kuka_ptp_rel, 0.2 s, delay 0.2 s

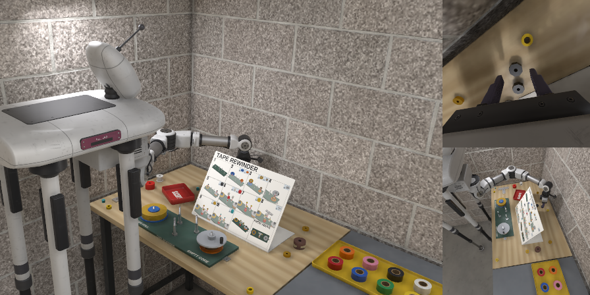R joints -35 91 93 81 89 87 -28, 830 -56 57, 0 0 -100, -31 -95 0, 56. Torso joints 638. Base. Camera -660 -1250 996, 69 62 -36, 68 -73 3

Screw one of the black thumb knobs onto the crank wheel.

PTP_REL {A1 0.01, A2 -0.12, A3 0.11, A4 -0.17, A5 0.09, A6 -0.13, A7 0.15}
